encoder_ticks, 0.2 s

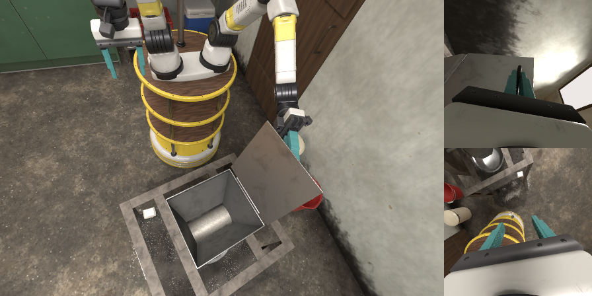R joints 11 -3 -3 94 -9 86 -13, 446 -310 695, 3 0 -100, -1 -100 0, 70. L joints 0 31 1 97 -38 -42 112, 853 57 682, 90 -43 3, -1 5 100, 10. Camera 1008 -293 1175, -42 30 -86, 34 93 15
2169,2009,2015,3112,1947,3024,1900,70,2048,2400,2061,3154,1621,1568,3323,10

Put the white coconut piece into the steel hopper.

2178,2026,2005,3187,1951,2913,1901,70,2048,2396,2061,3154,1617,1575,3328,0
